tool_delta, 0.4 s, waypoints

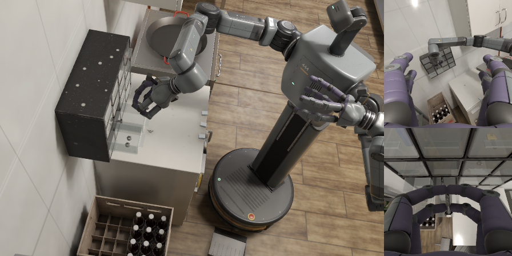R -66 1049 802, -69 72 8, 10 -1 99, 0, tips 22 -9 155, 22 6 155, -22 12 155, -22 -12 155. L 480 815 715, -87 7 49, 48 34 81, 151, tips 22 88 176, 22 -88 176, -22 -88 176, -22 88 176. Camera 2448, 11 82 56, 99 -13 0

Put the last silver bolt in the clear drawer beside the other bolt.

R498497549500500501500t500502499i500495497m500495498r500505498 L500500500500500500500
